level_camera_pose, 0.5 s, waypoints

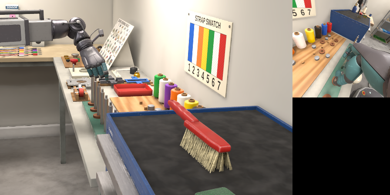R -143 413 1616, 34 93 14, 38 0 -93, 28, tips 15 15 107, 16 80 107, 6 37 86, -8 31 78, -18 32 70. Base. Camera 589, 1 28 96, 100 -4 0
R464603654534593514538500407028t500500500i500500500m500500500r500500500l500500500 B500500500

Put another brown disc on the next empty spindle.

R505629642524597502505500400028t501500500l500500501
